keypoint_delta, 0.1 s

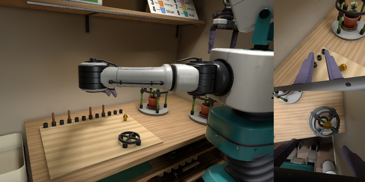R 466 52 1022, 0 100 0, 96 0 28, 128. L -128 321 1007, 24 64 73, 95 0 -31, 29. Base. Camera 483, 1 28 96, 100 -5 0

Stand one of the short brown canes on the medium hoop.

R500500500 L469535494493500503492500499
